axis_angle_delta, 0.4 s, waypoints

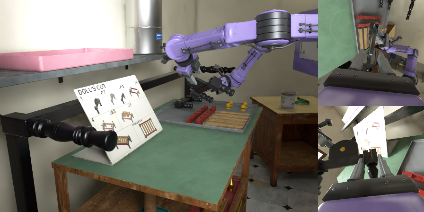R 518 -220 951, 86 47 -21, 37 -85 -38, 40. L 553 -60 1041, -34 -71 -61, -36 -50 79, 42. Base. Camera 588 1091 1204, 10 -96 -25, -99 -10 -1

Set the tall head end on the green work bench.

right position: -0.1 0.0 0.0; rotation: 1.00 -0.08 -0.03 0.4; gripper: 3.0
left position: -1.5 -2.9 -2.8; rotation: -0.67 0.47 -0.58 0.9
base: 0.0 0.0 0.0
